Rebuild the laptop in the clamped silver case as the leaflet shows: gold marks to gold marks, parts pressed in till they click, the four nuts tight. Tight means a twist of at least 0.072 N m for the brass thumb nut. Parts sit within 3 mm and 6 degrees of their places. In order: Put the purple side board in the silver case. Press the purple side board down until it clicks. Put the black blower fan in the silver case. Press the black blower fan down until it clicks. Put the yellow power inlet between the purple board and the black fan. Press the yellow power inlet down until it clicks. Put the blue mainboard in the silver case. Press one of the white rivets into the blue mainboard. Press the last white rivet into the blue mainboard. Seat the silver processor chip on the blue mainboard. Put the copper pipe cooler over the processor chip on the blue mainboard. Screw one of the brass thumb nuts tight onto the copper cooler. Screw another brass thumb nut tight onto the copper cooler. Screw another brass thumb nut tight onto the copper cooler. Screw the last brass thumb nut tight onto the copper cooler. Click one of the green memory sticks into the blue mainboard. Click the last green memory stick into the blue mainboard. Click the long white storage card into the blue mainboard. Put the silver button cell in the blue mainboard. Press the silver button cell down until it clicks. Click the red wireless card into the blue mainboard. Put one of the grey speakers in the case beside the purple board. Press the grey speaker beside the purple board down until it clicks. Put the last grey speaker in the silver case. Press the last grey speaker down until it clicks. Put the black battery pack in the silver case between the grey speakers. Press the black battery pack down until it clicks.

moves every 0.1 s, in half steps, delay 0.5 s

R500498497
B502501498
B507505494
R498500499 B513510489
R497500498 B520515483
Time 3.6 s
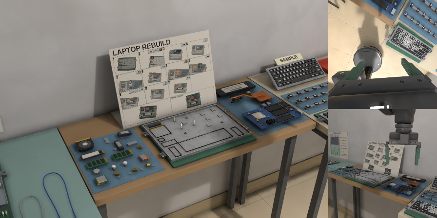C532 R662651530500600500548500588110e682553449

B527520477
B534524471
B539528467
B544531463
B548534459
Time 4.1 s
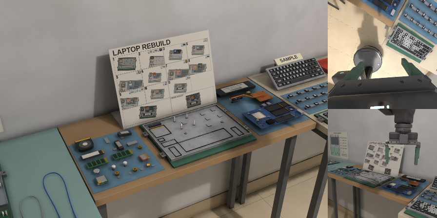C532 R661651531500600500550500587110e679553448

B552536456
B555537454
B557539452
B558540451
B558540451
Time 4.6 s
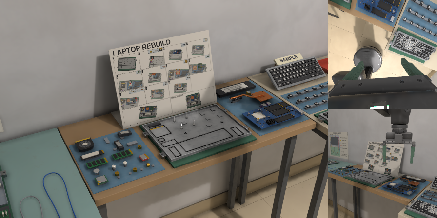C532 R650651533500600500560500580110e660553449

B557539451
B555538452
B553537455
B550535458
B546532461
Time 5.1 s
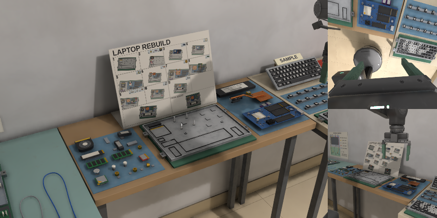C532 R635651539500600500573500568110e630553455

B542529464
B536526469
B530522474
B524517480
B517512485
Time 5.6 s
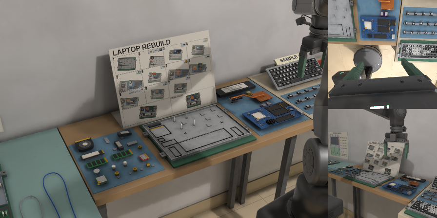C532 R623651547500600500583500555110e602553466

B510507491
hold
hold
R498500496500500500460
R481502492500500500460
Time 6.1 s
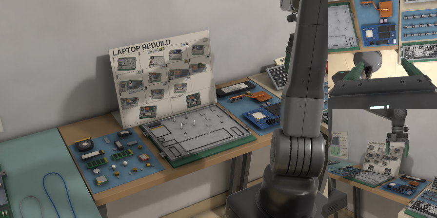C532 R615651554500600500589500545110e586553475

R460502483500500500460
R431504472
R409508462
R400508457500500500460
R397510458500500500460
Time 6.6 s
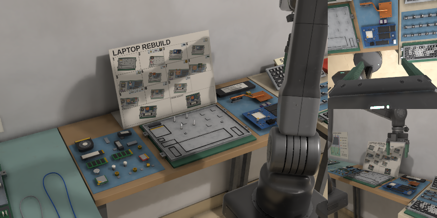C532 R614651554500600500590500544110e584553476

R397510458502500501460
R397510458500500503460
R397510458499498502460
R397510458499498502475
R397510458
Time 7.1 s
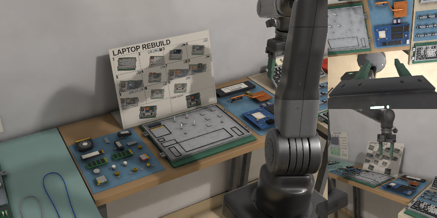C532 R593653546501600500590499544070e579551467

R397510458
R396510459
R398510461
R398510461
R396510459
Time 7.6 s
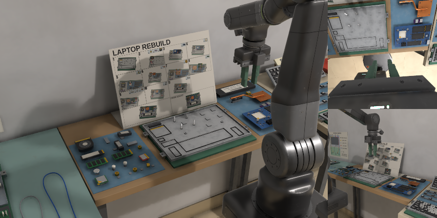C532 R565656535501600500589499545030e576550457

R397510458
R397510458
R398510461
R403510464
R427514472
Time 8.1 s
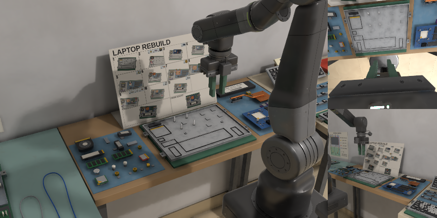C532 R537659524501600500589499545026e574550455

R452516480
R477512491
hold
hold
hold
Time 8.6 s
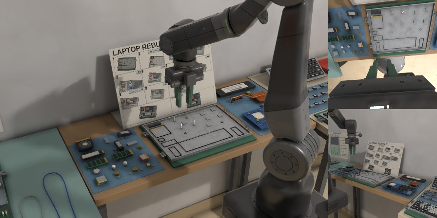C532 R510662513501600500589499545026e565551458

hold
hold
hold
R502498501
hold
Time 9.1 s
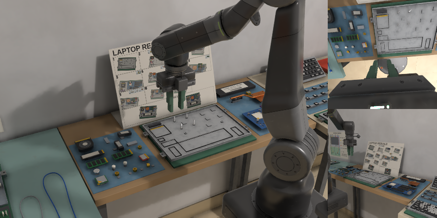C532 R506664511500600500589500545026e560551459

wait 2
R516506512500500500524
R533512526
R554520544
R572526557
R581530566
R584532568
R584532568
R585532567
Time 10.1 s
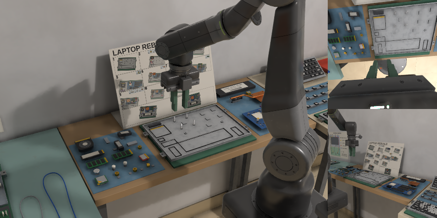C532 R510666515500600500589500545029e561552460

R584530568
R584530568
R582532567
R582532567
R584530568
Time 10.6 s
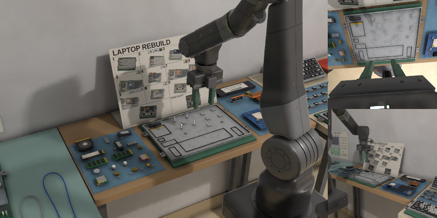C532 R532674533499600499589501545050e561553470

R584530568
R582530567
R582532567
R582532567
R582530567
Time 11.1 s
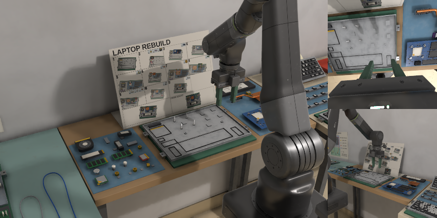C532 R555683552499600499589501545050e563557486

R584530565
R584530565
R581530566
R576528562
R559526545
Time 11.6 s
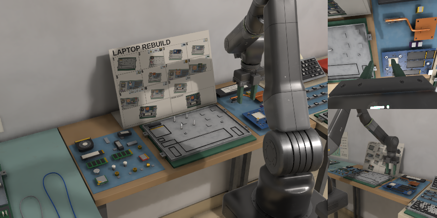C532 R577691570499600499589501545050e569565504

R537524527
R515514511
R502506501
hold
R498498499
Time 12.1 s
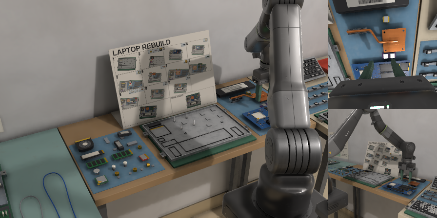C532 R599700588499600499589501545050e580577521

hold
hold
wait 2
R498498496
hold
R498496496
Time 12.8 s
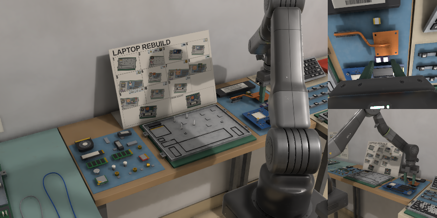C532 R602703591500600500589500545050e582581525

hold
R500498497
hold
R500504497
R500516497
R500524497501500498500
R500524497
R500518497
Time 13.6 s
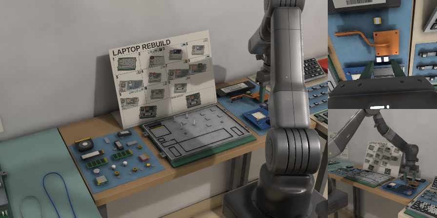C532 R602703590500600500589500545050e582581525

hold
hold
R498496499500500500460
R498498499500500500460
R500498497500500500460
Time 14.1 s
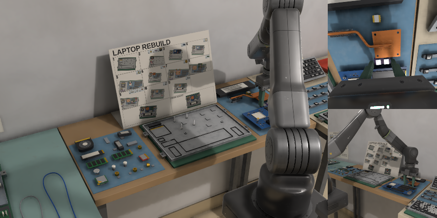C532 R602707590500600500589500545050e582583527

R500498497
R500498497500500500462
hold
hold
hold
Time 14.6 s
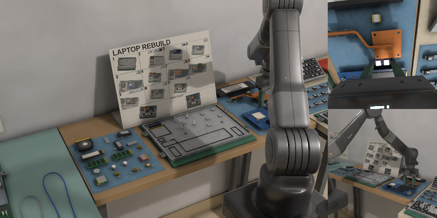C532 R602709590500600500589500545047e582584528

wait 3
R497480498
R492462494
R469460478
R442468461
R421480448
R412492441
R409498439
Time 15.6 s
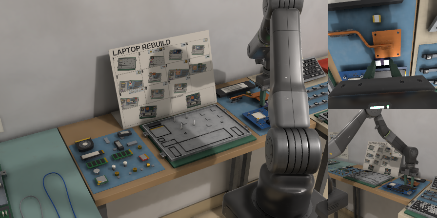C532 R602707590500600500589500545038e582583527

R409498439
R409500439
R409500439
R409498439
R409498439
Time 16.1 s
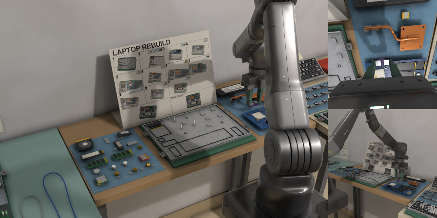C532 R586701580501600500589499545038e573574517

R409498439
R409498439
R409498439
R410498440
R410500440
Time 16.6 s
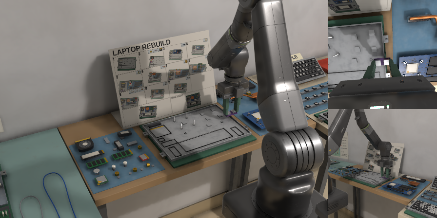C532 R558701562501600500589499545038e560569507

R409500439
R409498439
R410498440
R412498441
R415502443
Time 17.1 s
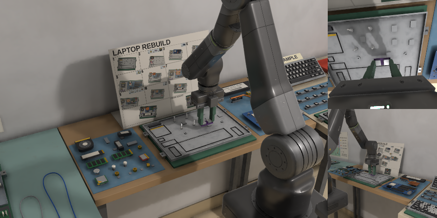C532 R533700546501600500589499545038e548566496

R438512460
R466522478
R489518492
hold
R503500500
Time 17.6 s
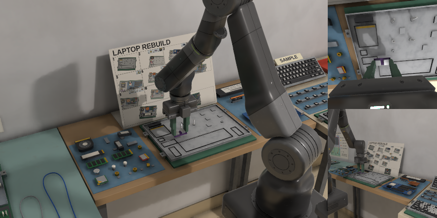C532 R508701530501600500589499545038e536565486

hold
hold
hold
hold
R503500502
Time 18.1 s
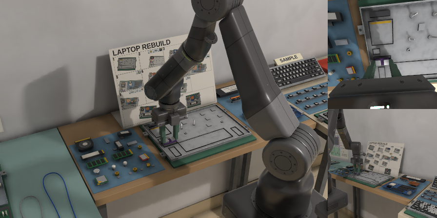C532 R501704525501600500589500545038e530568484

hold
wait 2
R501502498
R501506498
R501506498
R501506498
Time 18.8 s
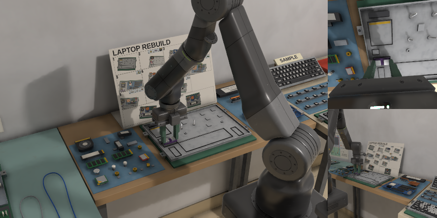C532 R502704526501600500589500545038e530568484

R502504501
R502502501500500500510
R502502501500500500507
hold
hold
R501498498
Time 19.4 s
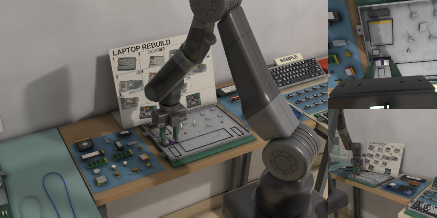C532 R501706525501600500589500545038e529569485

R501494498
R503490500
R503486500
R501488498
R501492498
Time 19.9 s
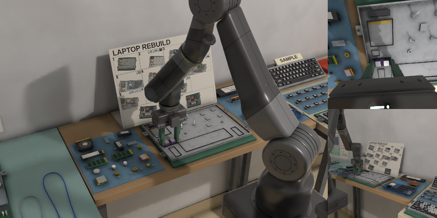C532 R501707526501600500589500545045e529569485

hold
hold
R500498500500500500462
hold
hold
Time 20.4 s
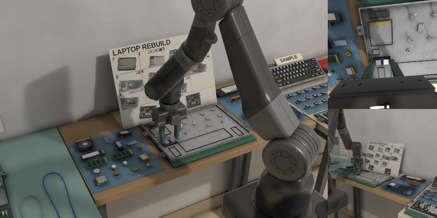C532 R501704526501600500589500545045e530568484

hold
hold
hold
R503500500
R503504500
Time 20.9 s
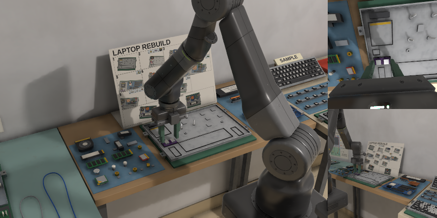C532 R501704526501600500589499545044e530568484

R503508500
R501510498
R501512498
R501516498
R501520498
hold
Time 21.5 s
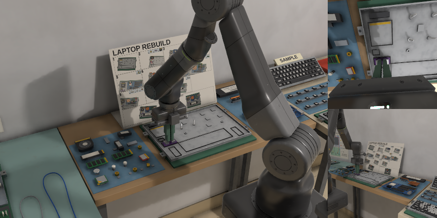C532 R501704526501600500589499545003e530568484

hold
R502510497
R502502497
R502500497
hold
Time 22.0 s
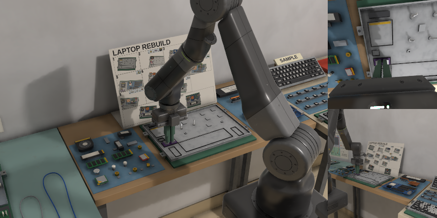C532 R501705526500600500589500545003e529569485

hold
R498482499500498500500
R490466497500492500500
R455470497500470500500
R419484496500450500540
R398494498500440500540
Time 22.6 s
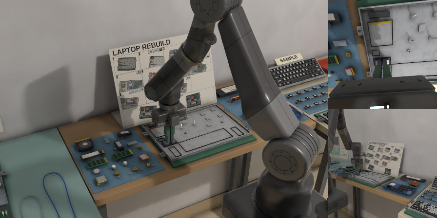C532 R501705526501600500589500545003e529569485

R395498498499436502540
R396500497499436502540
R396498497500436500529
R396498497500436500500
R396498497499436502500
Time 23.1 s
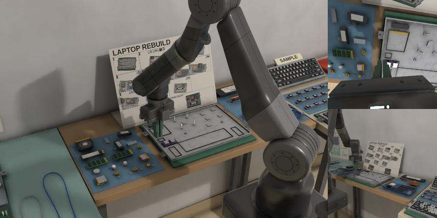C532 R491700525501600500578499563003e528568482

R396498497499436502500
R396498497500436503500
R398498498500436503500
R404500497500440500500
R428506497500456500500
